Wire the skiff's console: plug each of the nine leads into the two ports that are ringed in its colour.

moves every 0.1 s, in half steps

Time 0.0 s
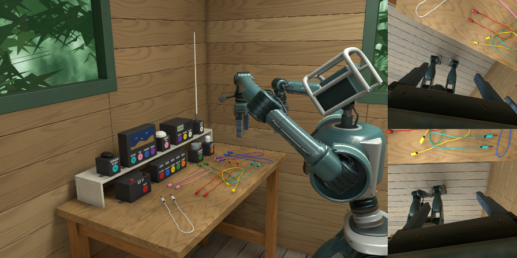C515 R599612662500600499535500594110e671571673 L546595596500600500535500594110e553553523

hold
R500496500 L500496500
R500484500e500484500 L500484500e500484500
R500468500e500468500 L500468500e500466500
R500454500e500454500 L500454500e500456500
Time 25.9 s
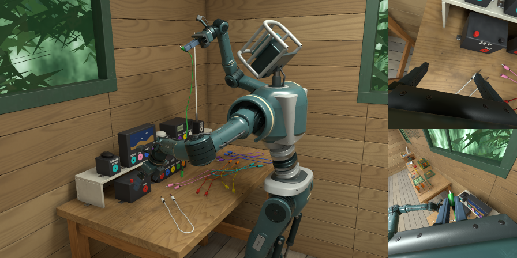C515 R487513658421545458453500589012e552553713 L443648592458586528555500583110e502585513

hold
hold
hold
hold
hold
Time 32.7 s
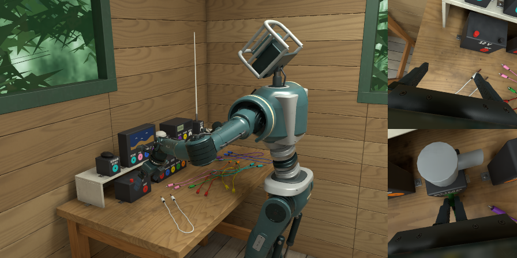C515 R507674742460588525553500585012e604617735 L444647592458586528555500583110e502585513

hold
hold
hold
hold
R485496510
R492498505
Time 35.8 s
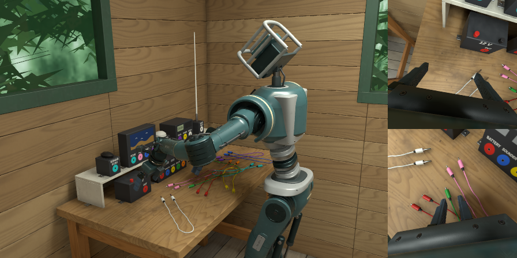C515 R494666658456587477452499588026e576622721 L443648592458586528555500583110e502585513

R485506455498482501500
R492502481
hold
R501500502500500500500
R501500502
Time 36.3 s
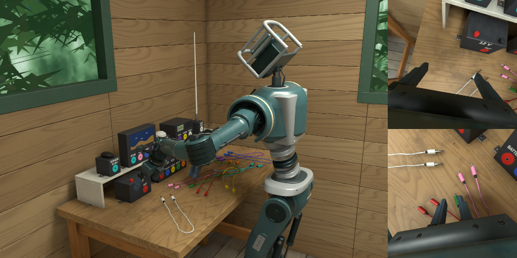C515 R492667652458586473445500584026e572622718 L443648592458586528555500583110e502585513

R501502502
R499508503499498498500
R499518506
R495534508500494500500
R497548509501492502500
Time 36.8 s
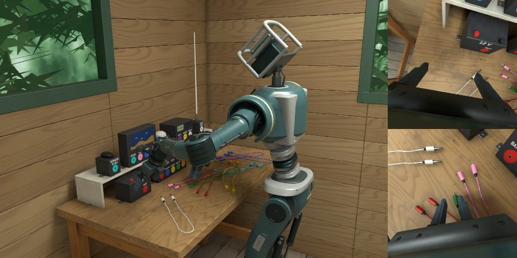C515 R492670653459587472443500582026e573623717 L443648592458586528555500583110e502585513

R498552508500494500500
R499548506500496500500
R499532503
R501520502500500500473
R500508500
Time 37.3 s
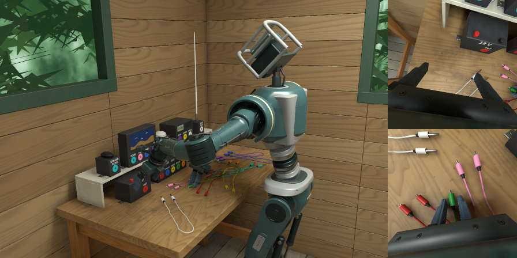C515 R492680654460586470440500580021e574626716 L443647592458586528555500583110e502585513

R500506500
hold
hold
R500498500
R500486500
R498462504500508500500
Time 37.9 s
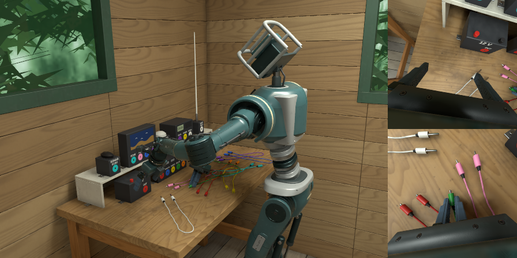C515 R492679654460587470440500580012e574626716 L443648592458586528555500583110e502585513

R497442514500516500500e497480517
R496438531500532500500e501480521
R493446552500546500500
R492464575500556500500
R492478594500562500500
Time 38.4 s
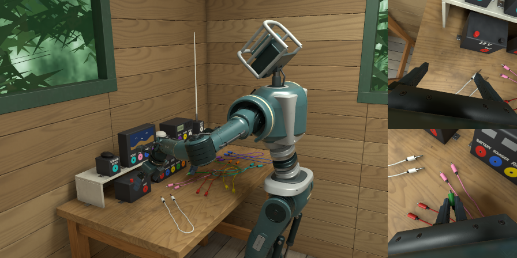C515 R490666665452587484469500595012e576622720 L443648592458586528555500583110e502585513

R492488601500566500500
R491492604500568500500
R486496600500566500500
R482502593500564500500
R474514577500558500500
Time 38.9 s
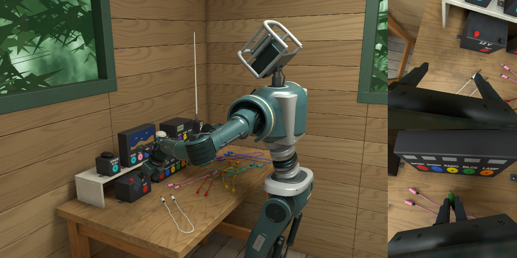C515 R487664691452587513527501596012e579624721 L443647592458586528555500583110e502585513

R469526559502550499500
R470536539502536499500
R475538524501522502500
R484530513
R492520505500504500500e495498496
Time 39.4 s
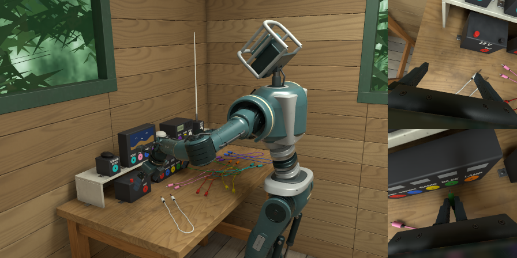C515 R481672701458587527554500584012e574626715 L443648592458586528555500583110e502585513

hold
R500504500500500500500
R500500500
R500500500
hold
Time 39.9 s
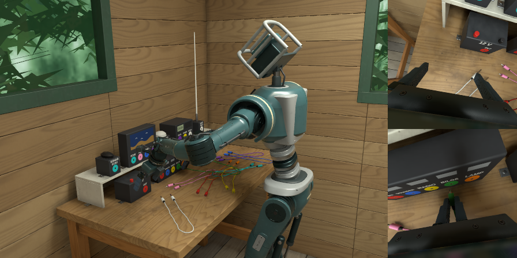C515 R480674701458587527554500584012e573626715 L443648592458586528555500583110e502585513

R499500506
R499502510
R494502513
R490500511
R483498514
